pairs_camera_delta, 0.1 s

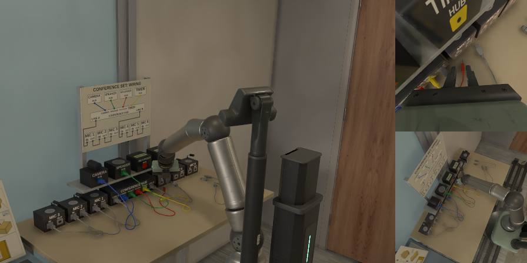R -151 222 1903, -12 69 71, 98 -1 18, 23. Base. Camera 806, 4 -96 -28

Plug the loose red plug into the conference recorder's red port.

position x=+3 y=+0 z=+4 rotation rx=+0.2 ry=+2.8 rz=+1.2 | base forward=+0 left=+0 turn_left=+0.0
